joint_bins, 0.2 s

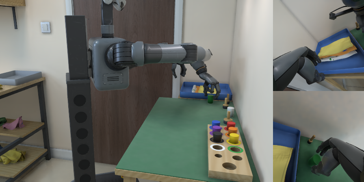R joints 87 25 -82 59 -120 97 -66, 639 -47 810, 0 0 -100, 45 -89 0, 46, tips 17 16 124, 26 78 125, 6 78 124, -13 40 67. L joints 17 58 -20 128 32 -74 46, 571 244 876, 17 -1 -99, -99 4 -17, 37, tips 17 -20 124, 26 -73 125, 6 -73 125, -15 -73 121. Torso joints 529. Base. Camera -157 -1297 1220, 26 93 -26, 96 -27 -1

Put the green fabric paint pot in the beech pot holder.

127 127 128 127 128 127 128 122 128 128 128 128 128 128 128 128 128 128 128 128 128 128 128 128 128 128 128 98 128 128 128 128 128 128 128 128 128 128 128 128 128 128 128 128
